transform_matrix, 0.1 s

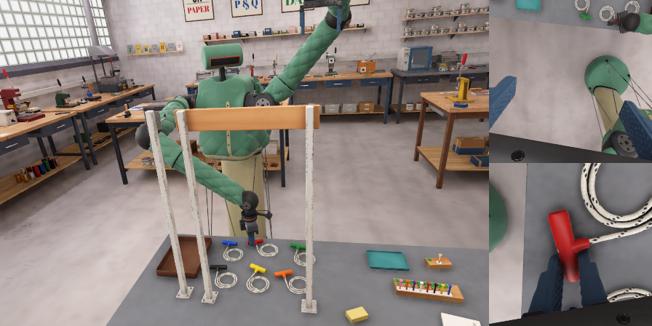R 598 293 14, -1 0 -100, 87 50 -1, 17. L 475 566 861, 0 0 -100, 0 -100 0, 110. Camera 1674 683 863, -87 -32 -38, -31 95 -8
right matrix: -0.497 0.868 -0.005 0.598 0.868 0.497 -0.005 0.293 -0.002 -0.007 -1.000 0.014; gripper: 0.017
left matrix: 1.000 0.002 -0.002 0.475 0.002 -1.000 -0.002 0.566 -0.002 0.002 -1.000 0.861; gripper: 0.110

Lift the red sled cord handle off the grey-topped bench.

right matrix: -0.497 0.868 -0.005 0.598 0.868 0.497 -0.005 0.293 -0.002 -0.007 -1.000 0.020; gripper: 0.000
left matrix: 1.000 -0.002 0.011 0.476 -0.002 -1.000 -0.007 0.565 0.011 0.007 -1.000 0.859
